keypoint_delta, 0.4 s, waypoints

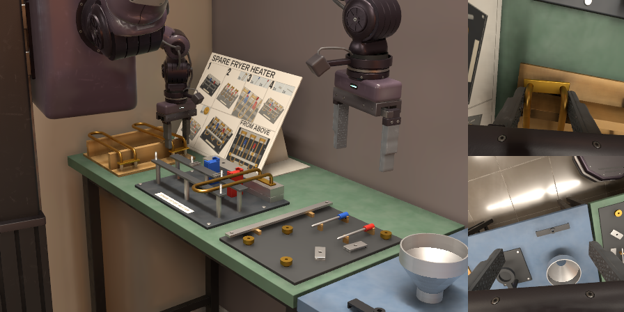R 201 364 1068, 0 100 0, -45 0 89, 110. L -161 646 1977, 0 100 0, -74 -1 -67, 53. Base. Camera 702, 0 33 94, 100 0 0

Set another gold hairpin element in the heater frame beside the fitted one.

R499500500501499500501499500 L504430496509501505492500495 B500500500
